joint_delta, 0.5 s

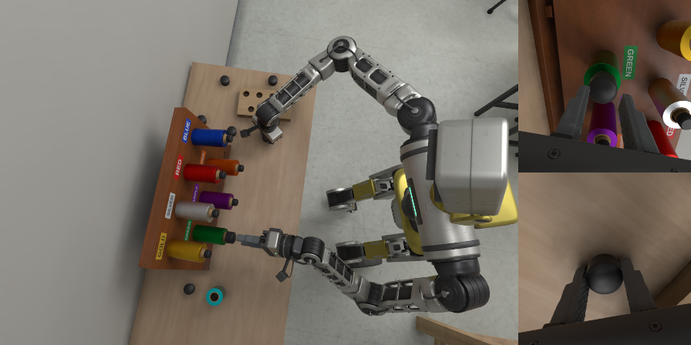R joints 61 62 -77 95 76 -78 1, 433 -340 15, -1 0 -100, 52 -85 0, 35. L joints 24 9 -35 111 -8 -59 106, 558 31 177, 91 -26 -31, 24 -28 93, 33. Torso joints 407. Base. Camera 513 81 1228, -3 -23 -97, -99 13 0

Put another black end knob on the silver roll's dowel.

R554495515615438449604489 L413617578645590489472531 B500500500
